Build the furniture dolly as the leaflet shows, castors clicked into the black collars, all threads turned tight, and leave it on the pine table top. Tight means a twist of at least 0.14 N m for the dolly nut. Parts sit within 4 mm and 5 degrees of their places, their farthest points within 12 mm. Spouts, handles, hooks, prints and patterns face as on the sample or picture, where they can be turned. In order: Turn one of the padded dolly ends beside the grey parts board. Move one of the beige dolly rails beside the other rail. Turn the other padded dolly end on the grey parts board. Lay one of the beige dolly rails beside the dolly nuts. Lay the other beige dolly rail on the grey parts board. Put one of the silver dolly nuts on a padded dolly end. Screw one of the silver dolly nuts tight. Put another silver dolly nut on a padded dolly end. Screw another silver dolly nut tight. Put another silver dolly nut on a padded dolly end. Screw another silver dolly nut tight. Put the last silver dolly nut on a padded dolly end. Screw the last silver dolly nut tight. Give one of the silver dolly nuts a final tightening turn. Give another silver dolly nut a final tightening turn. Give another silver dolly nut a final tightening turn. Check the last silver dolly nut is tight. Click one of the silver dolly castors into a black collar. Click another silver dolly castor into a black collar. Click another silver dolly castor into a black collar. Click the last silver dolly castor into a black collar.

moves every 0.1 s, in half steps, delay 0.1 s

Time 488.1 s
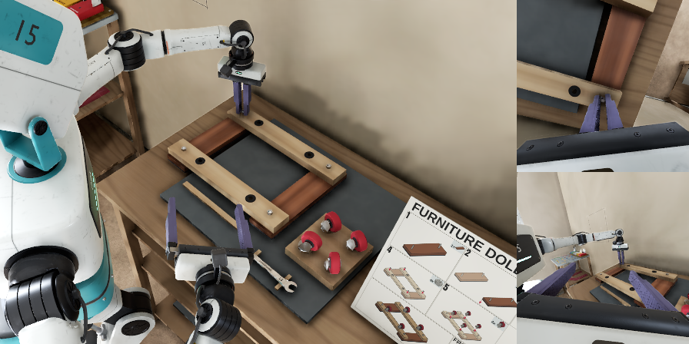C547 R477707421484507599595529513128e451732297 L492759556501600500408501540013e419692537

hold
hold
hold
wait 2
L500500500500502500510
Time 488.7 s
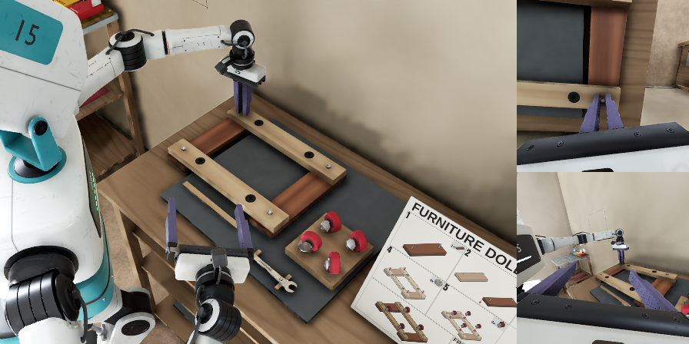C547 R477707421484507599595529513128e451732297 L492759556500600499415500553013e420692537

L500500500500502500508
hold
hold
hold
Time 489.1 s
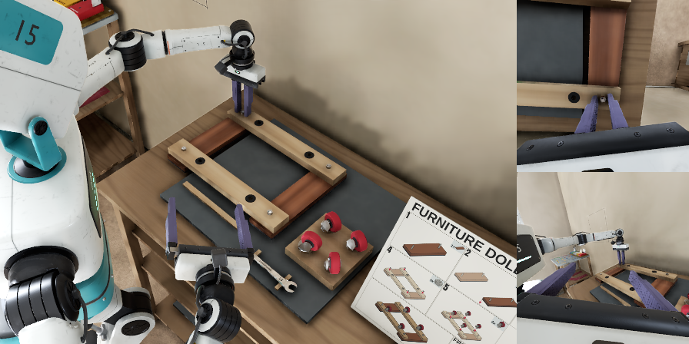C547 R477707421484507599595529513128e451732297 L492759556500600499416500554023e420692537

hold
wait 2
L500494500
L498484499
L493468495
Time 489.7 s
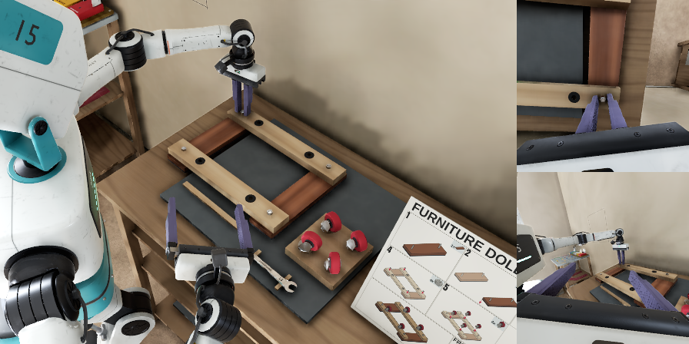C547 R477707421484507599595530513128e451732297 L492758556500600499416500554021e420692537

L487458490
L479456484
L474460480
L476474481500500500500
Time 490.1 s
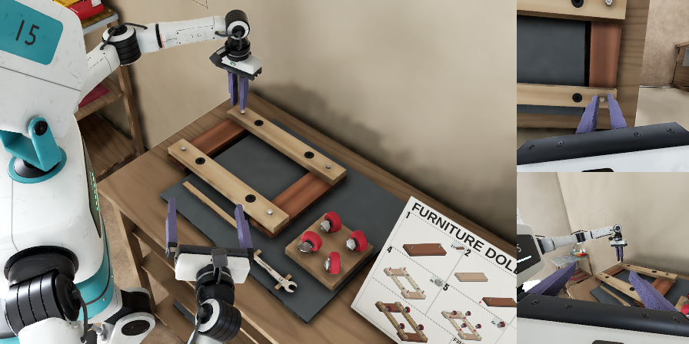C547 R477707421484507599595529513128e451732297 L489749553500600500416500554021e416689539

L481486483
L489496491
hold
hold
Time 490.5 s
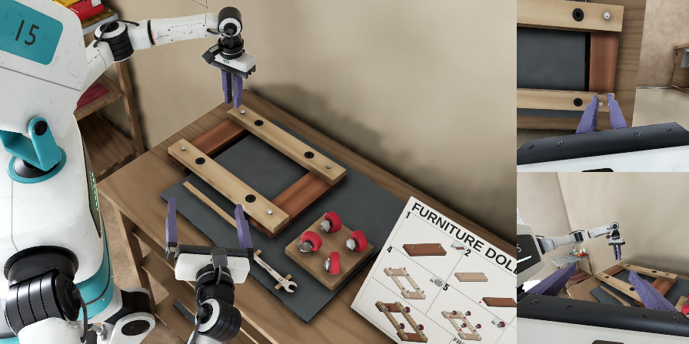C547 R477707421484507599595529513128e451732297 L486746550500600500416500554021e411688541

B500500499
B500500492
B500500480
R501500498 L501500498 B500500465
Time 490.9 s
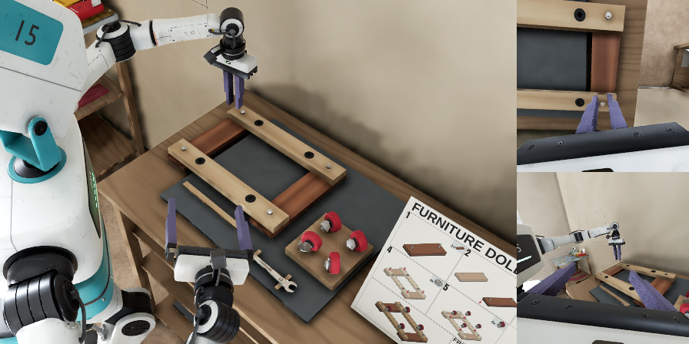C547 R478707420486507599595529511128e450732296 L488746549500600500417500555021e413688541

B500500452
L502500496 B500500441
B500500434
R501500498 B500500429
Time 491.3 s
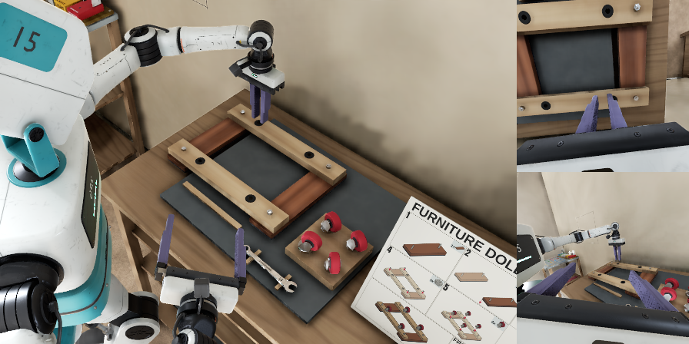C547 R478707406501507600595529497128e434732289 L509746531500600499426500568021e431688536

B500500428
B500500430
L502500501 B500500434
B500500442
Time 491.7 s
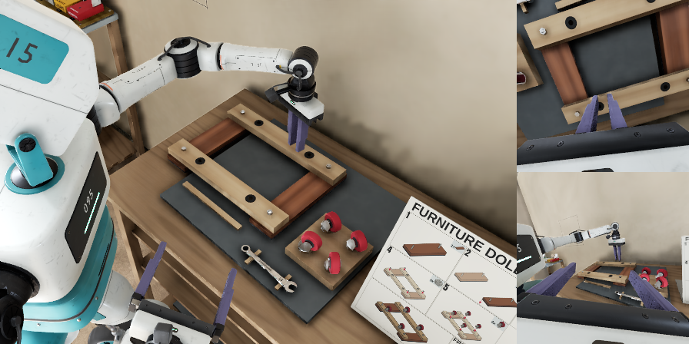C547 R476707386523507597593529476128e407732282 L533746503500600500443500582021e458688524

R499500502 L500498500 B500500453
B500500465
L498500504 B500500479
hold
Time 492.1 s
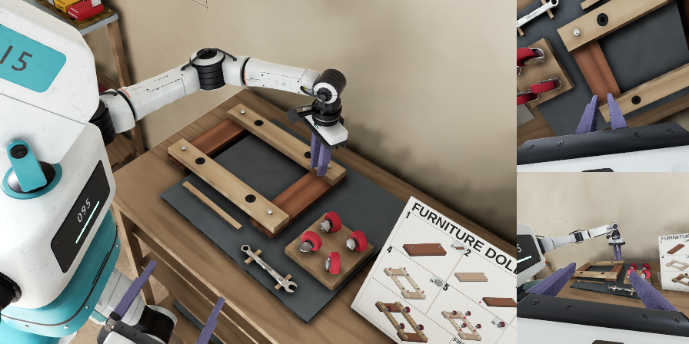C547 R472707375536507593589529464128e388732280 L544746483500600500454500589021e474688512

R501500503 L498502504
hold
hold
hold
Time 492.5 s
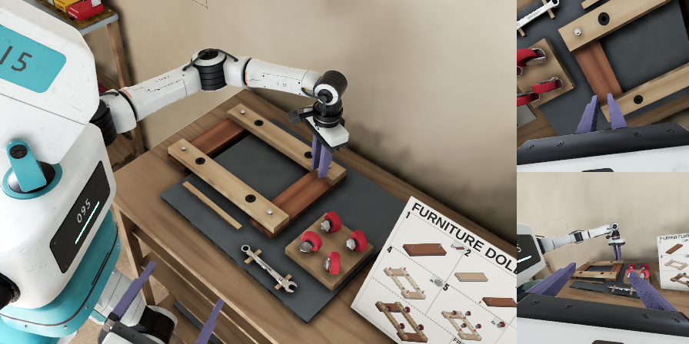C547 R472707375536507593588529464128e387732280 L544746483500600500454500589021e475688511

L501498503500496500500
L504496506500492500500
L506494511500484500500
L509494515500478500500
L511494520500472500500
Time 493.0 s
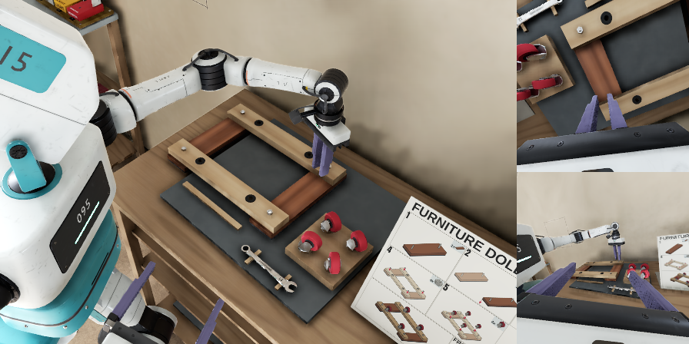C547 R472707375536507593588529464128e387732280 L545746484500600500448500586021e475688511

L514494523500468500500
L516494524500466500500
L514496523501464498500
L514498523501464498500
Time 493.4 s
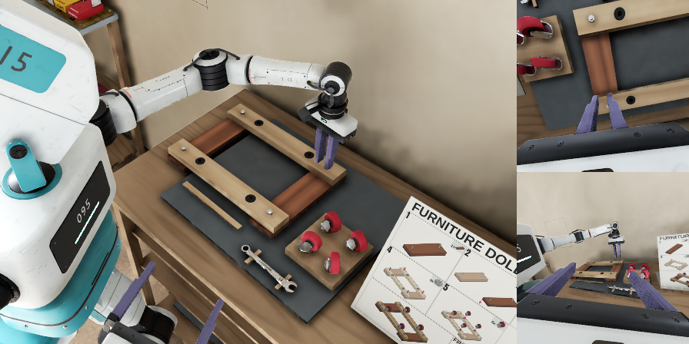C547 R472707375536507593588529464128e387732280 L547744489499600499430500571021e476687510

L515500526500466500500
L516502524500466500500
L514504523502466501500
L511504520502470501500
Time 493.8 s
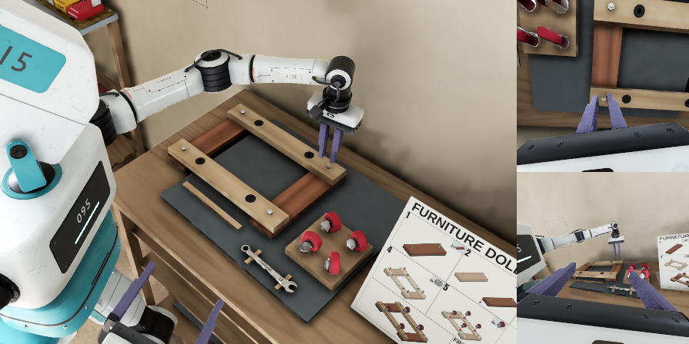C547 R472707375536507593588530464128e387732280 L551744494500600499414500550021e478687508

L510506517501476498500
L507506514501482498500
L505504509500488500500
hold
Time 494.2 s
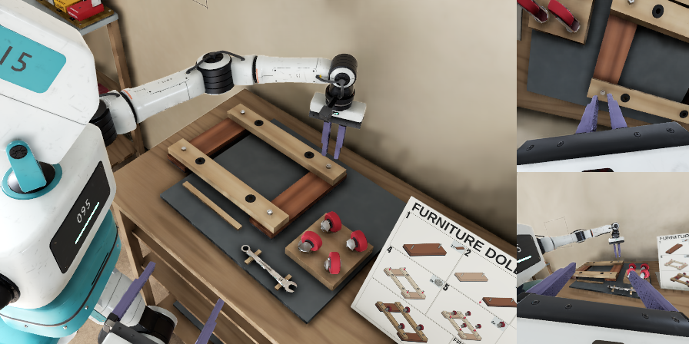C547 R472707375536507593588529464128e387732280 L553745498500600500405500533021e479687507

L500500500
hold
hold
hold
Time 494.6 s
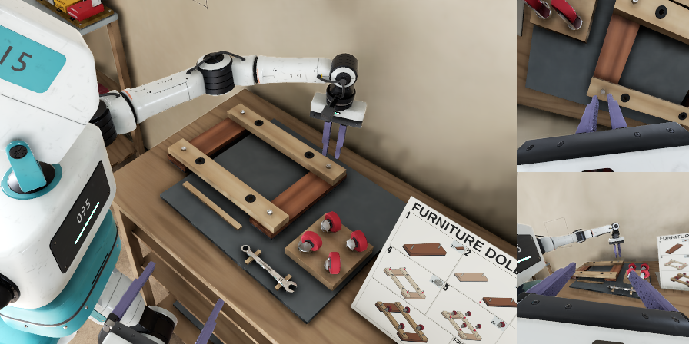C547 R472707375536507593588529464128e387732280 L553746498500600500405500531021e479687506

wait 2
L499508497500502500500
L498516495500504500500
L496526494500508500500
L497534492500510500500
L498534495
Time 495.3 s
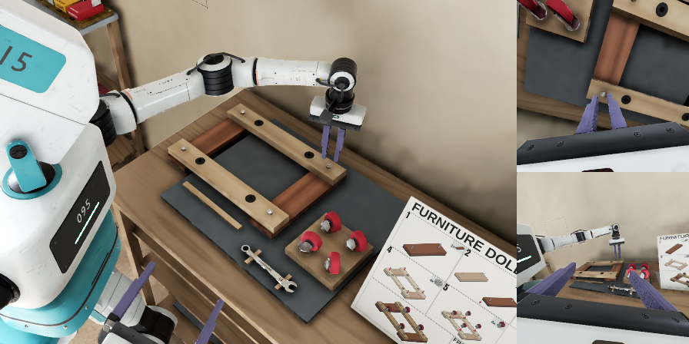C547 R472707375536507593588529464128e387732280 L553749497500600500406500534021e478688507

L498528495500504500500
L499520497
L500512500
hold
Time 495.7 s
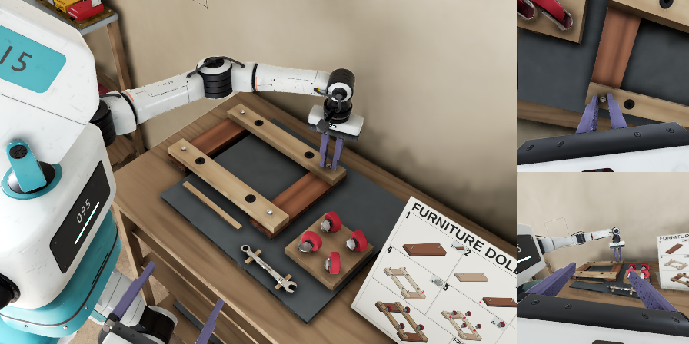C547 R472707375536507593588529464128e387732280 L552755496500600500407500537021e478691508

hold
L501500498500500500494
hold
L500500500500500500494
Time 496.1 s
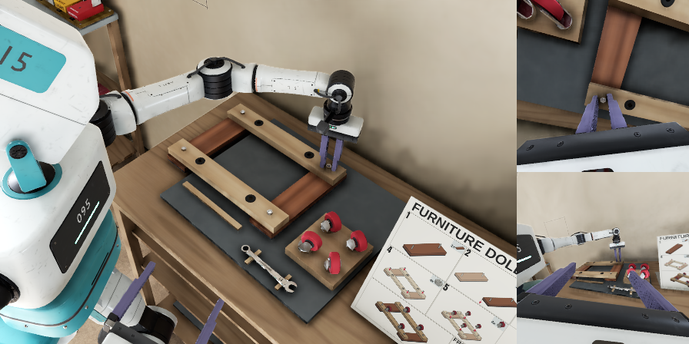C547 R472707375536507593588529464128e387732280 L552756496500600500407500537021e478691507

hold
L500500500500500500494
L500500500
hold
hold
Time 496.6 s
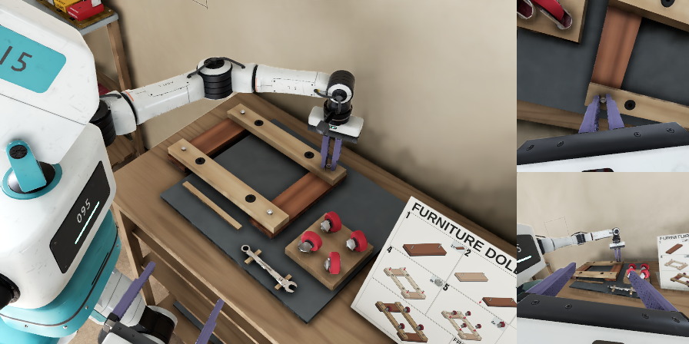C547 R472707375536507593588529464128e387732280 L552756496500600500407500537015e478691507

L500500500500500500496
hold
L500500500500500500496
hold
hold
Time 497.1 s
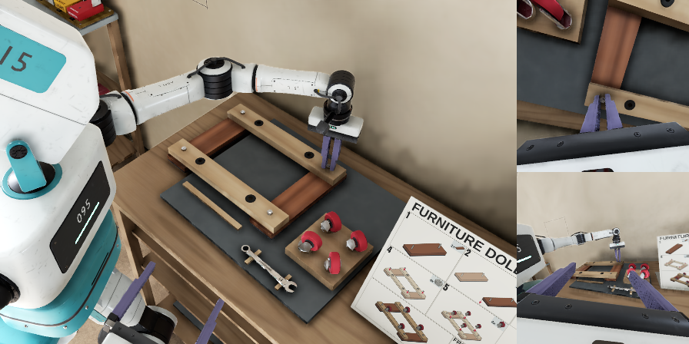C547 R472707375536507593588529464128e387732280 L552756496500600500407500537012e478691507

L500500500500534500500
L500500500500570500500
L500498500500582500500
L500498500500576500500
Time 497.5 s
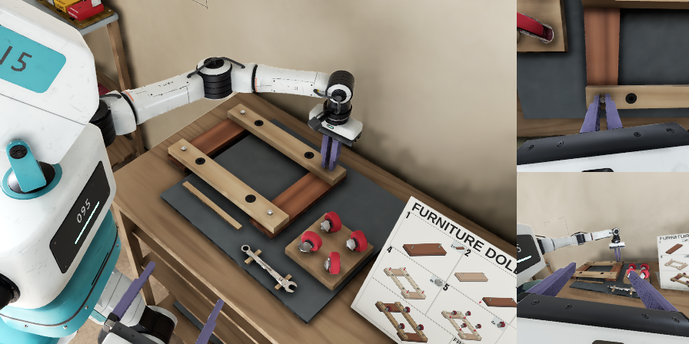C547 R472707375536507593588529464128e387732280 L552756496500600500425500566012e478691508

L500498500500548500500
L501498498500518500500
hold
hold
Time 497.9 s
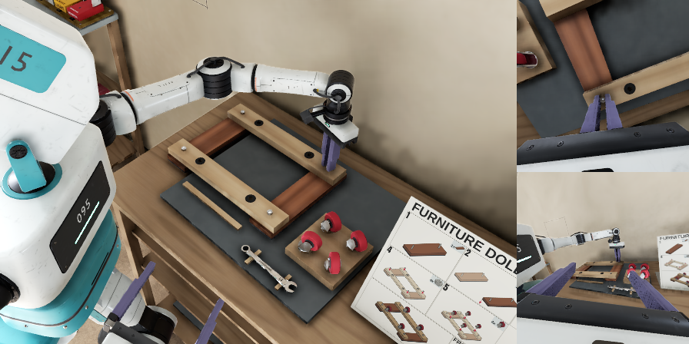C547 R472707375536507593588529464128e387732280 L552756496500600500447500585012e478691508

L501500498500500500510
L501500498500500500509
hold
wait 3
L499500502500492500500
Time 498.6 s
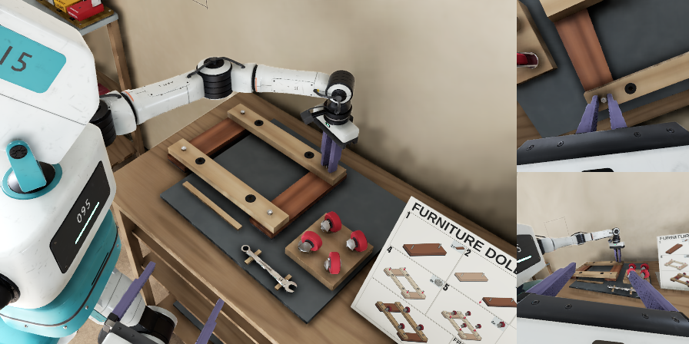C547 R472707375536507593588530464128e387732280 L552756496500600500447500585021e478691508

L499500502500456500500
L499500502500418500500
L500500500500400500500
L500500500500396500500
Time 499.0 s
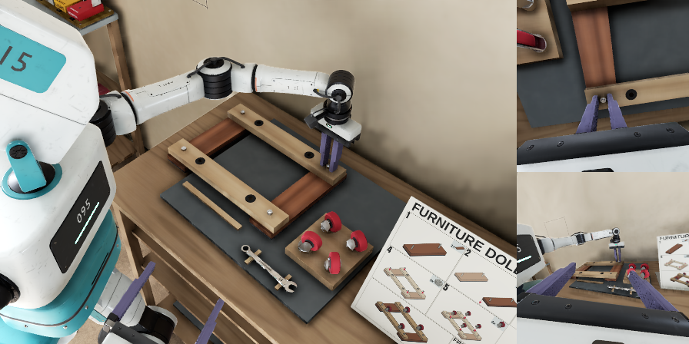C547 R472707375536507593588529464128e387732280 L552756496500600500423500564021e478692508

L500500500500396500500
L500500500500396500500
L500500500500396500500
L500500500500396500500
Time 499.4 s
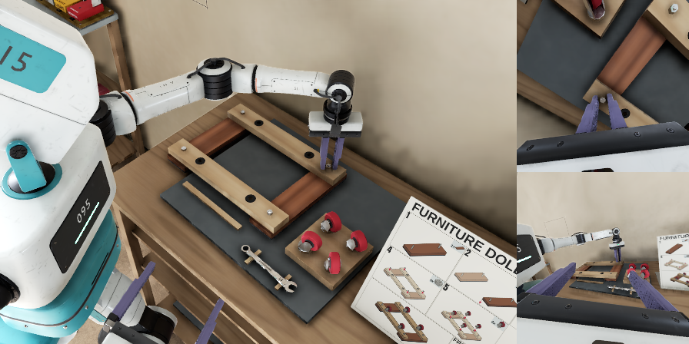C547 R472707375536507593588529464128e387732280 L552756496500600500400500491021e478692507

L500500500500396500500e499492502
L500500500500396500500
L502500501501396498500
L500502500500396500500
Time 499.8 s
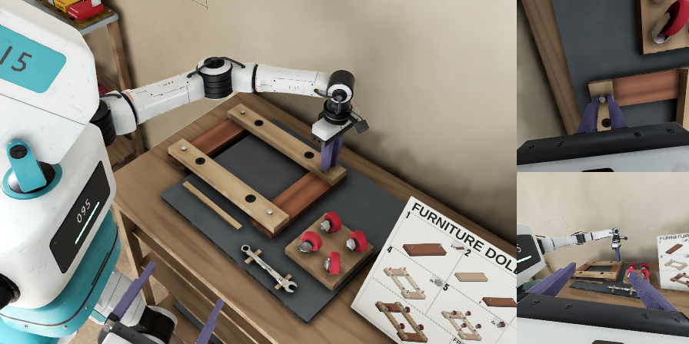C547 R472707375536507593588529464128e387732280 L552756496500600500436500423021e478691507

L500500500500396500500
L500500500500396500500
L500500500500396500500
L500500500500402500500
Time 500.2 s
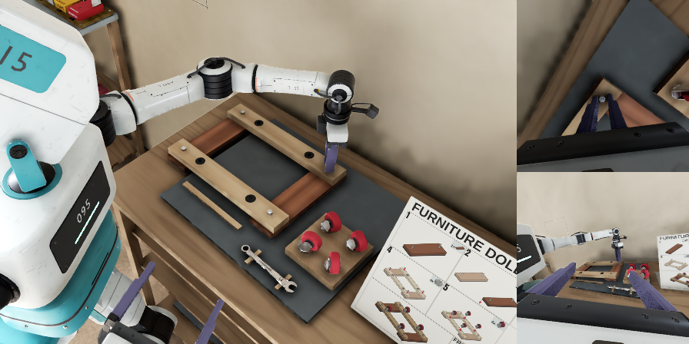C547 R472707375536507593588529464128e387732280 L552756496500600500509500400021e478691507

L500500500500440500500
L500500500500480500500
hold
L500500500500500500494
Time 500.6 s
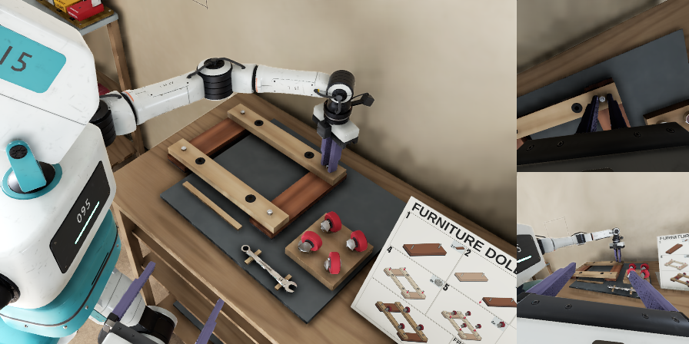C547 R472707375536507593588529464128e387732280 L552756496500600500553500415021e478692507

hold
L500500500500500500494
hold
L500500500500500500494
hold
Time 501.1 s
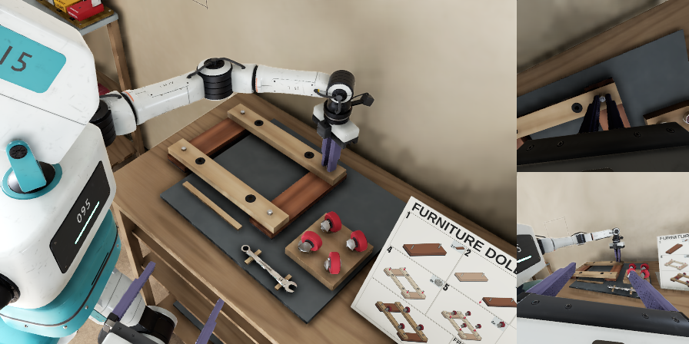C547 R472707375536507593588529464128e387732280 L552756496500600500553500415015e478692507

L501500498501506498500
L501500498500536500500
L501500498500566500496
L501500498500580500500
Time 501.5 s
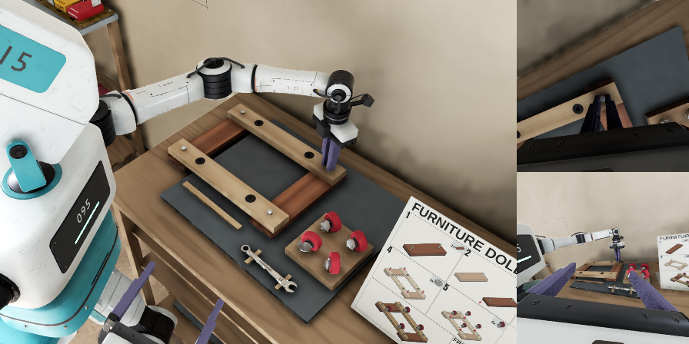C547 R472707375536507593588529464128e387732280 L552756497500600500544500410012e478692508

L501500498500580500500
L501500498500552500500
hold
hold
